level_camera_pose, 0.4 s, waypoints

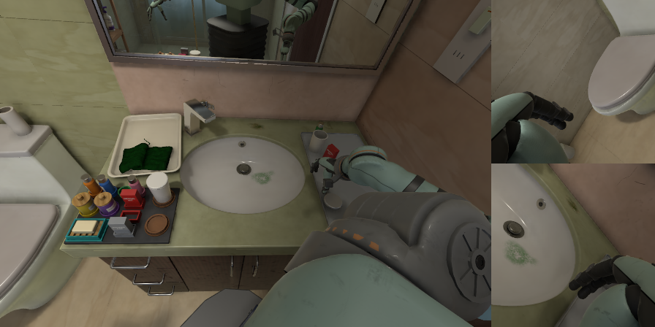R 264 519 405, -1 100 0, -18 0 98, 68, tips 13 -1 105, 18 79 105, 3 80 105. L -487 462 -67, 0 100 0, 97 0 -24, 81, tips 13 10 103, 18 -89 104, 3 -90 105. Base. Head -46 45. Camera 600, 5 75 66, 100 -7 0
R566630351499600500482500598068t500500500i500500500m500500500 L378616233500600500597500476081t500500500i500500500m500500500 B500500500 E500500

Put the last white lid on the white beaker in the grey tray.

R581636343500600500500500600068 L378616233500600500597500474081
